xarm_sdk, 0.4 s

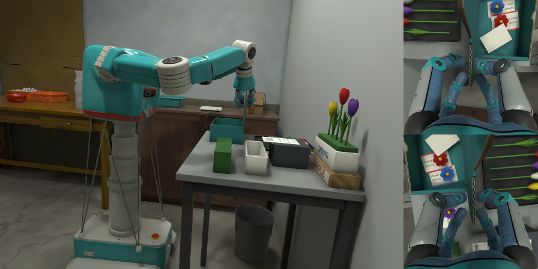R 553 -176 958, 16 47 -87, 63 -72 -27, 23, tips 0 -17 123, 19 0 123, 0 20 123, -19 0 123. L 580 96 966, 7 -50 -86, -75 -60 29, 17, tips 0 15 123, 20 0 123, 0 -16 123, -18 0 123. Base. Camera 444 -1220 1043, -5 98 -21, 100 7 6
right.set_servo_cartesian([553.3, -176.0, 958.2, -162.5, -24.1, 33.9])
right.set_gripper_position(158)
right.move_thumb(0.0, -17.0, 123.2)
right.move_index(18.6, 0.0, 123.2)
right.move_middle(0.0, 19.9, 122.9)
right.move_ring(-18.6, 0.0, 123.2)
left.set_servo_cartesian([579.8, 95.9, 966.1, 161.6, -24.6, -43.7])
left.set_gripper_position(116)
left.move_thumb(0.0, 14.7, 122.8)
left.move_index(20.2, 0.0, 123.0)
left.move_middle(0.0, -16.0, 123.1)
left.move_ring(-18.4, 0.0, 123.2)
base.move(0.0, 0.0, 0.0)

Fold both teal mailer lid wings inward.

right.set_servo_cartesian([551.2, -174.1, 956.6, -161.3, -23.7, 29.9])
right.set_gripper_position(70)
right.move_thumb(0.0, -9.0, 123.2)
right.move_index(10.9, 0.0, 123.3)
right.move_middle(0.0, 13.7, 122.9)
right.move_ring(-10.9, 0.0, 123.2)
left.set_servo_cartesian([577.8, 94.6, 964.5, 160.5, -23.9, -39.8])
left.set_gripper_position(0)
left.move_thumb(0.0, 7.0, 123.0)
left.move_index(12.9, 0.0, 123.0)
left.move_middle(0.0, -7.0, 123.4)
left.move_ring(-10.6, 0.0, 123.3)
base.move(0.1, 0.0, 0.0)
